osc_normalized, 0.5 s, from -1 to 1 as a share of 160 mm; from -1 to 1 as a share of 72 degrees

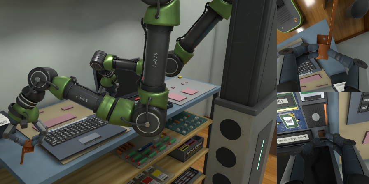R 603 -40 910, 12 6 -99, 10 99 7, 15, tips 0 -16 146, 12 15 147, -12 16 147. L 403 472 963, 0 0 -100, 50 86 0, 19, tips 0 18 129, 12 -17 131, -12 -17 131. Base. Camera -360 776 1441, 63 -69 -36, -73 -68 2

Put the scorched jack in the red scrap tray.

[0.002, 0.001, -0.010, -0.032, 0.063, 0.019, 0.76, 0.000, 0.000, 0.000, 0.000, 0.000, 0.000, 0.000, 0.000, 0.000, 0.000, 0.000, 0.000, 0.000, 0.000, 0.000, 0.94, 0.000, 0.000, 0.000, 0.000, 0.000, 0.000, 0.000, 0.000, 0.000, 0.000, 0.000, 0.000]
